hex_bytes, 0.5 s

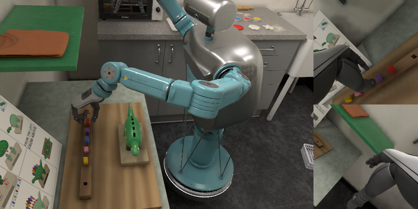R -88 373 1073, 0 100 0, -97 0 -25, 96, tips 15 -12 123, 21 106 124, 4 106 125. L -197 612 635, 1 100 -1, 97 0 23, 16, tips 15 -25 124, 15 -69 125, 6 -44 74. Base. Camera 720, 5 63 77, 100 -8 0

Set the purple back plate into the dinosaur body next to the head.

8008008008008008000008008008008008008008008008007FB7E087780082B807D197FC8308077F67C5807800800800800800800
